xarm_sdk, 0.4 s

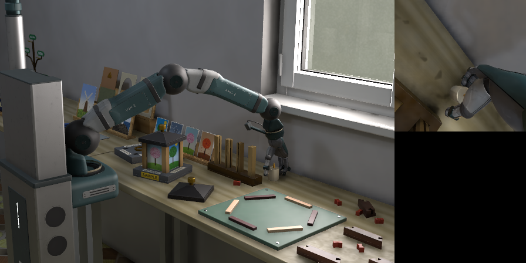R 663 -249 17, -40 -16 -90, 91 6 -42, 47, tips 15 7 124, 23 68 97, 5 70 104. Base. Camera -761 -1630 710, 60 76 -26, 79 -62 1
arm.set_servo_cartesian([662.6, -249.4, 17.2, -155.1, 6.9, 97.1])
arm.set_gripper_position(417)
arm.move_thumb(15.5, 6.7, 124.2)
arm.move_index(22.9, 67.6, 97.5)
arm.move_middle(4.8, 70.0, 103.6)
base.move(0.0, 0.0, 0.0)

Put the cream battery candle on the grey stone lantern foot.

arm.set_servo_cartesian([662.7, -249.4, 17.4, -155.2, 6.9, 97.1])
arm.set_gripper_position(320)
arm.move_thumb(11.7, 18.5, 124.3)
arm.move_index(22.8, 67.7, 97.6)
arm.move_middle(4.8, 70.1, 103.7)
